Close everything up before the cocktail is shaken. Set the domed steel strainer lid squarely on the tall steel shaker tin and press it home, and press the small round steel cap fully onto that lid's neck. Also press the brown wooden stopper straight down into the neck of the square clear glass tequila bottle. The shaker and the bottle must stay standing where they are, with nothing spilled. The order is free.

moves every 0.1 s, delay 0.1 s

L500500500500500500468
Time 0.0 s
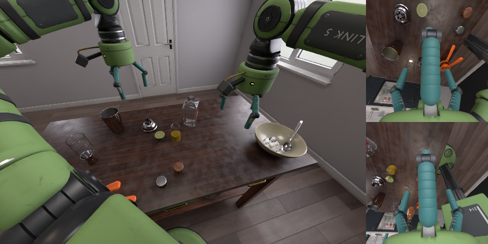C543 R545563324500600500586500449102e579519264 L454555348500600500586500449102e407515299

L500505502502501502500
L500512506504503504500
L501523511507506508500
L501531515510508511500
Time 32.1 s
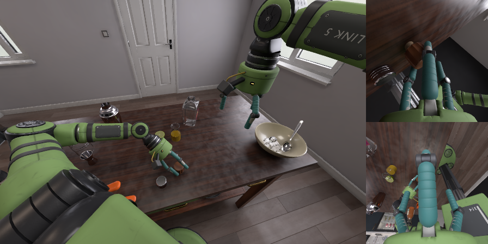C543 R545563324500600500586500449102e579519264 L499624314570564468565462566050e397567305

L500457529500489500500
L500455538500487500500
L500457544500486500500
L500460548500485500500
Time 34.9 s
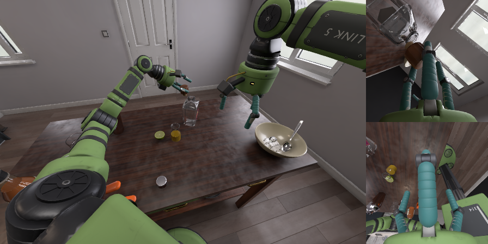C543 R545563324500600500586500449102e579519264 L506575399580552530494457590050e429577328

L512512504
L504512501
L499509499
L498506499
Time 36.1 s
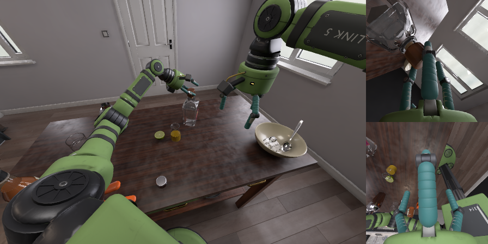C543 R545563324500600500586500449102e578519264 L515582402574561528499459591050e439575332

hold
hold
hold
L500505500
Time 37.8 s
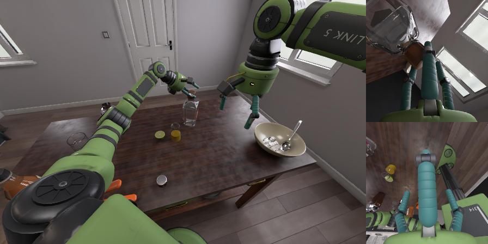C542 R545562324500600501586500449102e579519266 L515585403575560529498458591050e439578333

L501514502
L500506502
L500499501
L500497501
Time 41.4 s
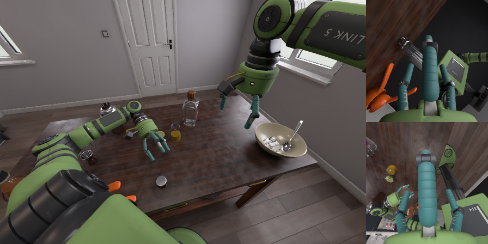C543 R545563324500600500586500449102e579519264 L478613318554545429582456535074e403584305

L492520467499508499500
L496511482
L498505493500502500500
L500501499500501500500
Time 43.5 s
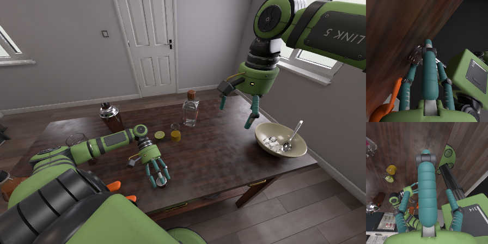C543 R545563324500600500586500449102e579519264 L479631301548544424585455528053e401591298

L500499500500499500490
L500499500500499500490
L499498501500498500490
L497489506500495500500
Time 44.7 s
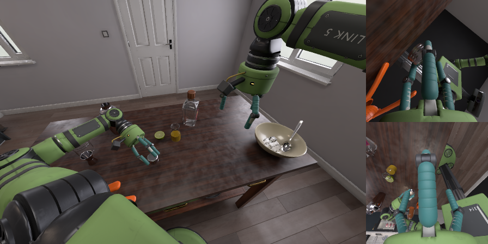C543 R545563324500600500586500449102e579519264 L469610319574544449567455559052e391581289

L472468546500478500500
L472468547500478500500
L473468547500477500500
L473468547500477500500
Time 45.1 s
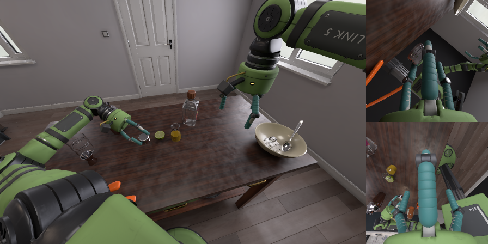C543 R545563324500600500586500449102e579519264 L457596338586544475546455577052e390581285

L472468547500477500500
L472468547500477499500
L471469548500477500500e499488507
L470471549500477500500e499484509
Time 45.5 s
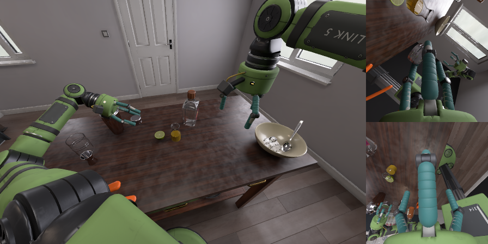C543 R545563324500600500586500449102e579519264 L448586353590544497525455586052e390580287

L468475551500477500500
L467481554500477500500
L465487556500478500500
L464492557500479500500
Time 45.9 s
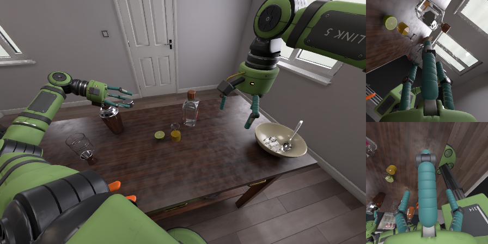C543 R545563324500600500586500449102e579519264 L437577372587544522500455589052e390574291

L464498557500480500500
L467501552500483500500
L473503542500486501500
L481502529501490501500
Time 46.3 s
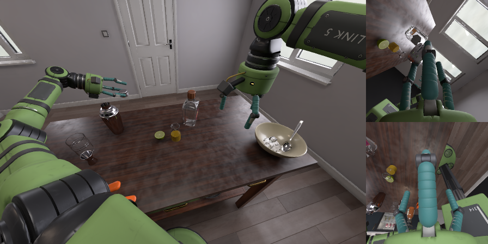C543 R545563324500600500586500449102e579519264 L424576391580543541479456587052e393564299

L490502516
L496501506
hold
hold
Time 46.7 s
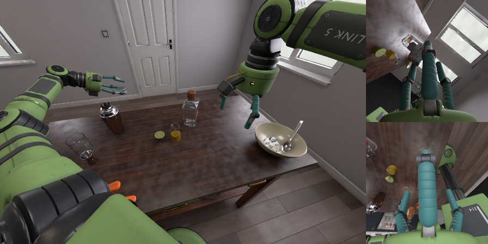C543 R545563324500600500586500449102e579519264 L421576397577543547474455585052e395559303

L493501491503500502500
L486501481507500504500e489527479
L477502470511500506500
L472502464514500507500
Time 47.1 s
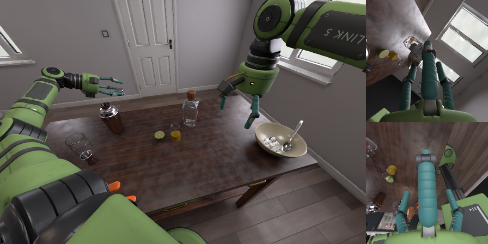C543 R545563324500600500586500449102e578519264 L418577393576543549475449583052e393564300

L470502462515500508500
L472503463514500508500
L479507471511501507500
L487511481507501504500
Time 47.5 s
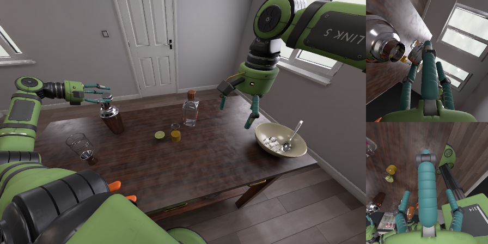C543 R545563324500600500586500449102e579519264 L407578379571541558480433572052e390578287

L494513492503501502500
L498512498e499503494
L499509501
L498507503
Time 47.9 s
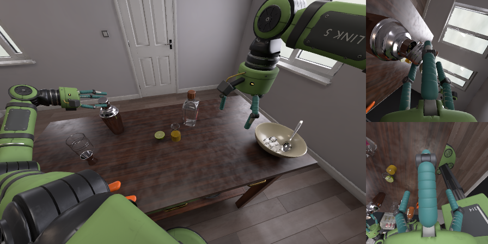C543 R545563324500600500586500449102e579519264 L405581376570540559483429569052e390583282

L497507505498500500500
L496506507495500498500
L496507508491500495500
L496507508487500493500
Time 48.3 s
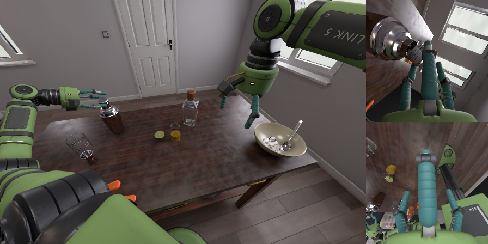C543 R545563324500600500586500449102e578519265 L404581377571540557481432571052e389582284

L496507507485499492500
L496507506485499493500
L497507505487499494500
L498507503490500496500
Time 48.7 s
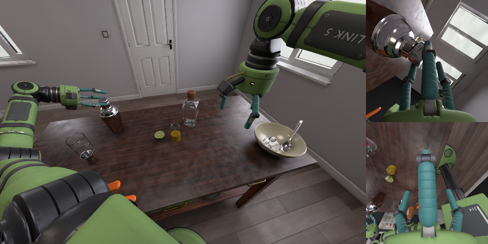C543 R545563324500600500586500449102e578519264 L403582379576542550475447581052e390576289

L499508502494500498500
L499509501
hold
hold
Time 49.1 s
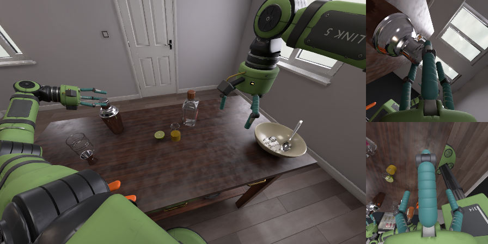C543 R545563324500600500586500449102e578519265 L403582379577542548473454584052e390574292

hold
L499501502
L499495502
L499488502
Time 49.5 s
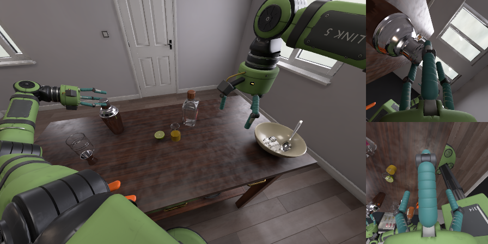C543 R545563324500600500586500449102e578519264 L403582379577542548473454585052e390574292

L500483501
L501487500
L501493499
hold
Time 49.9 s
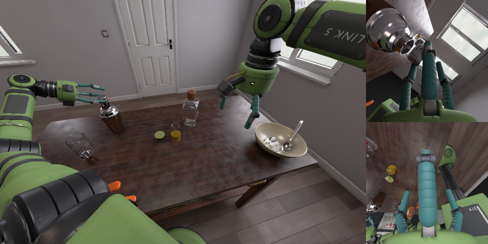C543 R545563324500600500586500449102e579519264 L403578379577543547474454585052e390572292

hold
hold
hold
hold
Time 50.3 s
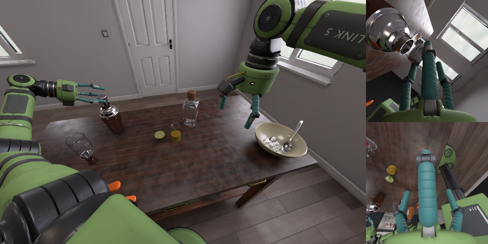C543 R545563324500600500586500449102e579519264 L403578379577543547473454585052e390572292

L501500499503500501500
L502500498506500504500
L503500495511500506500
L504499493514500508500
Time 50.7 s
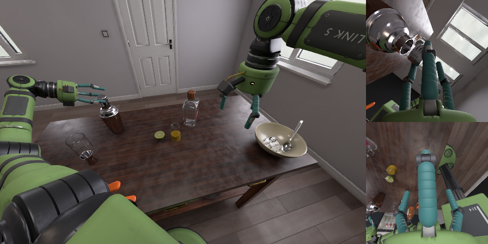C543 R545563324500600500586500449102e579519264 L403578378576543550475449582052e390573291

L504500493515500509500e498518480
L504500494514500508500
L503505495510500506500
L502510497506500504500
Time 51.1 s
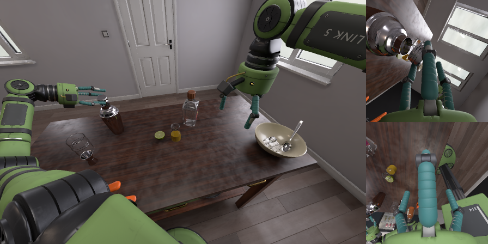C543 R545563324500600500586500449102e579519264 L405578376571541557481433572052e389580285

L501513499
L500512501
L499509502
L498504504
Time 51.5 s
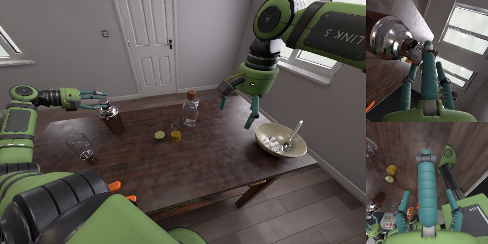C543 R545563324500600500586500449102e579519264 L405582376570541559483430569052e390584282

L497501505498500499500
L496500506496500498500
L496500506492500495500
L497500505488500493500
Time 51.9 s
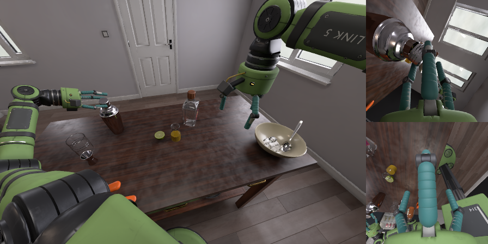C543 R545563324500600500586500449102e579519264 L404583377571541557482432571052e390583284

L498501504485500491500
L498501504486500492500
L499502502488500493500
L499502501491499495500
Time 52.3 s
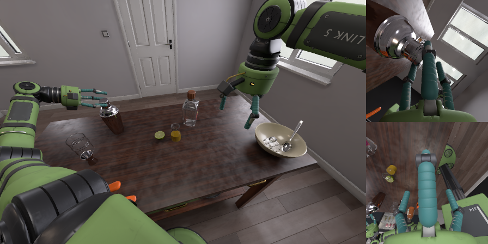C543 R545563324500600500586500449102e579519264 L403583379575543550475448582052e390577289

L500503499
L501504499498500499500
L501504499
hold
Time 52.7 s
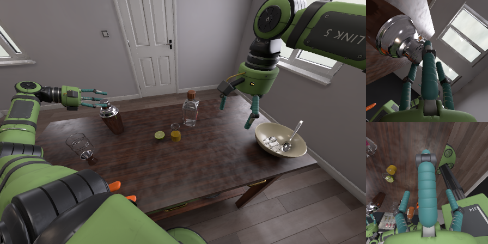C543 R545563324500600500586500449102e579519264 L403584379577543547473454585052e390575291

hold
hold
L500504500
L500508500
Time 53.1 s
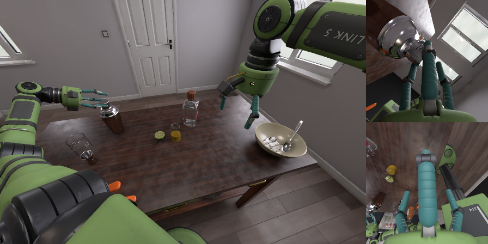C543 R545563324500600500586500449102e579519264 L403585379577543547474454585052e390575291

L500511500
L500512500
L500512500
L499517501
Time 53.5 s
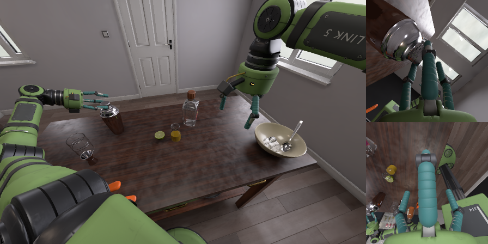C543 R545563324500600500586500449102e579519265 L403587379577542547473454585052e391576291

L499520502
L499523502
L498523503
L498523503
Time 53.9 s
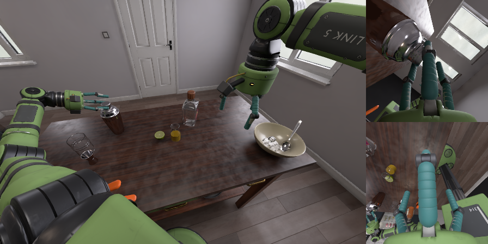C542 R545563324500600501586500449102e578519266 L403587380578540548473452583052e390577292

hold
hold
L498516503
L498510503
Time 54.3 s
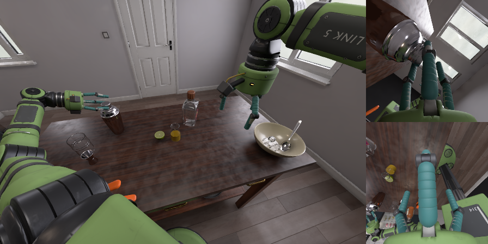C542 R545563324500600501586500449102e578519266 L403587380578540548473452583052e390577293

L499503503e497494497
L500498503e498494498
L500497502
hold
